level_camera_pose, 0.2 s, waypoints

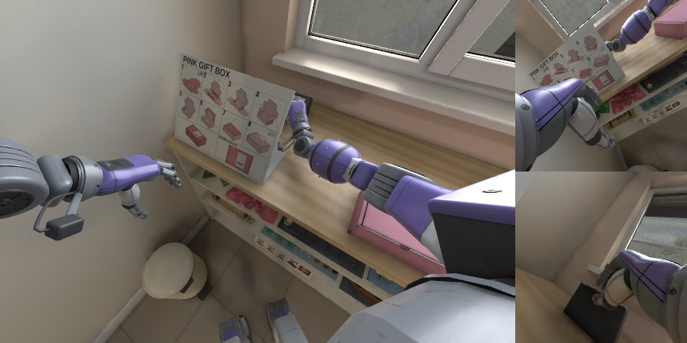R 120 449 638, -12 47 88, -6 -88 46, 15, tips 15 30 124, 21 61 125, 4 59 125, -12 60 122. L -213 357 190, 0 100 0, -52 0 -85, 73, tips 15 -3 124, 21 -91 125, 4 -91 125, -12 -92 122. Base. Head -18 54. Camera 1389, 0 81 59, 100 0 0
R530612409488547588494412546015t500500500i500500500m500500500r500500500 L447589297500600500448500415073t500500500i500500500m500500500r500500500 B500500500 E500500

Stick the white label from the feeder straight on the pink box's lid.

R530612410489547588494412546008t500503500i500495500m500495500r500494500 Lt500501500
